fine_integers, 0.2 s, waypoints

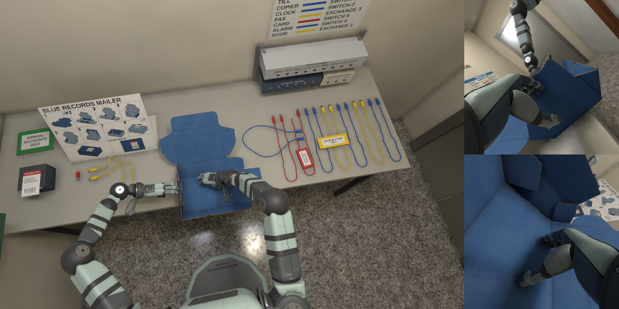R 560 -33 863, 2 2 -100, 44 90 3, 81, tips 13 -8 104, 17 88 105, 4 85 105, -10 90 102. L 527 139 959, -2 -48 -88, 2 88 -48, 60, tips 13 -3 105, 18 -75 105, 3 -76 105, -10 -76 102. Base. Camera 234 -78 2084, 35 -6 -94, -19 -98 0
56007,-3268,86293,7118,30441,432,8060,1296,-841,10392,1731,8810,10455,379,8549,10481,-1022,9034,10195,52737,13875,95867,-381,-30289,7790,6043,1303,-292,10462,1761,-7545,10522,345,-7645,10518,-1027,-7643,10224,0,0,0

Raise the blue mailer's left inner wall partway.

55718,-3624,84945,7143,30517,355,8060,1287,-836,10431,1812,8772,10520,368,8915,10578,-1030,9050,10188,52405,17864,96072,273,-30477,7580,6095,1296,-286,10458,1759,-7536,10599,343,-7721,10524,-1034,-7655,10227,-12,6,-1
